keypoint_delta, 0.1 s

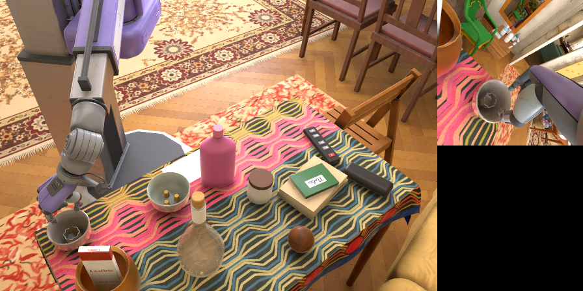R -383 843 560, -5 98 18, -79 7 -61, 24, tips 15 18 122, 15 77 123, 6 37 87, -9 32 78, -18 32 70. Camera 959, 0 72 69, 100 -1 0

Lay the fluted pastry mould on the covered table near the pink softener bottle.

R495525497496501496503500502t500500499i500500500m499500500r500499499l501501501
